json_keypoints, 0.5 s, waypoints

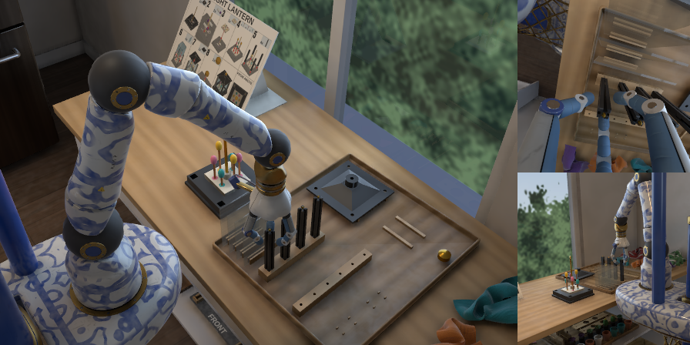R 391 -125 145, 0 0 -100, 98 -19 0, 34, tips 0 -25 147, 22 12 147, -22 13 147. Base. Camera -152 -791 1135, 45 58 -68, 79 -61 0
{"arm": {"points": [390.4, -125.1, 264.8, 364.3, -119.8, 144.7, 417.0, -129.8, 144.8], "thumb": [0.0, -24.7, 146.6], "index": [21.5, 12.4, 146.7], "middle": [-21.7, 12.5, 146.9]}, "base": [0.0, 0.0, 0.000]}

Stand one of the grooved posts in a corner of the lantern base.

{"arm": {"points": [389.9, -126.1, 235.7, 364.1, -120.8, 115.6, 416.9, -130.9, 115.8], "index": [21.3, 12.3, 146.7], "middle": [-21.8, 12.5, 146.9]}, "base": [0.0, 0.1, 0.000]}
